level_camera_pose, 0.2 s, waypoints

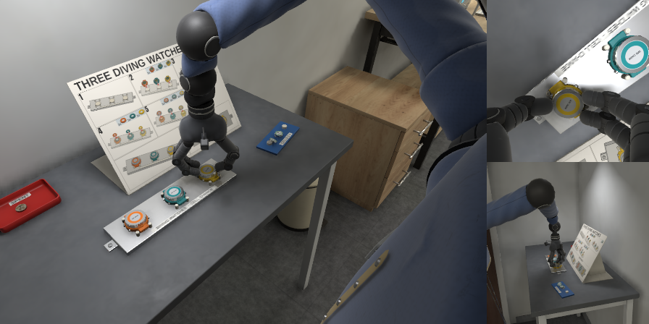R -94 595 663, 0 100 0, -100 0 -8, 37, tips 0 -31 159, 15 28 160, -15 28 161. Base. Camera 1511, 0 65 76, 100 0 0
R476649416500600500400500492037t500500500i500500500m500500500 B500500500

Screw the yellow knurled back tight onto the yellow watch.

R476649416500600500402500518022t500509497i500494498m500494498
